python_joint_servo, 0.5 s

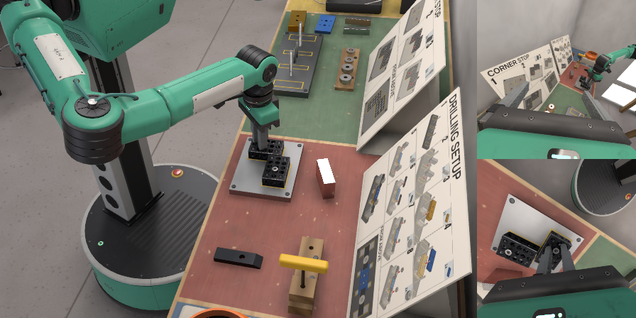R joints 82 25 -96 104 -99 82 -163, 523 -45 55, 0 0 -100, -89 45 0, 19. L joints 5 46 42 121 -78 85 -24, 468 434 331, 66 -68 -33, -71 -70 2, 110. Torso joints 689. Base. Camera 1074 -786 886, -46 55 -69, 80 59 -7
right.servo_j([1.436, 0.445, -1.683, 1.823, -1.735, 1.434, -2.848])
right.gripper.move(0.019)
left.servo_j([0.094, 0.805, 0.729, 2.111, -1.363, 1.490, -0.416])
left.gripper.move(0.110)
torso.move(0.689)
base.move(0.000, 0.000, 0.000)

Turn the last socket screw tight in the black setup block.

right.servo_j([1.436, 0.443, -1.683, 1.824, -1.734, 1.435, -2.847])
right.gripper.move(0.000)
left.servo_j([0.093, 0.804, 0.730, 2.111, -1.362, 1.491, -0.416])
